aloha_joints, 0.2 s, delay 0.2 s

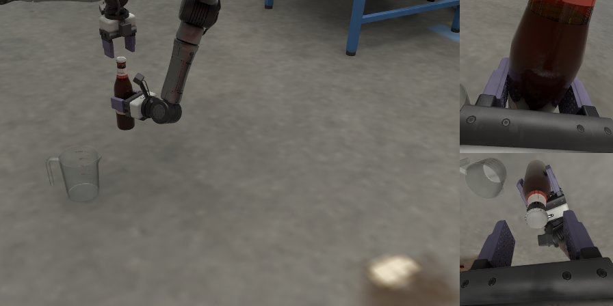R joints -52 26 -86 111 -51 -84 62, -269 -52 439, 0 0 -100, -50 87 0, 63. L joints -42 -8 -19 55 49 -82 23, -272 -56 271, -71 -70 -5, -70 71 0, 57. Torso joints 21. Base. Camera 1311 -131 1109, -80 22 -55, 24 97 4
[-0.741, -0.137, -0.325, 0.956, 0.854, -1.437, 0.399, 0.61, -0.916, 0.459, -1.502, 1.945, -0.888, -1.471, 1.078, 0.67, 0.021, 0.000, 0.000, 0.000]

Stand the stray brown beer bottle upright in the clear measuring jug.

[-0.744, -0.136, -0.330, 0.952, 0.865, -1.430, 0.400, 0.51, -0.916, 0.460, -1.502, 1.947, -0.887, -1.472, 1.077, 0.67, 0.021, 0.000, 0.000, 0.000]
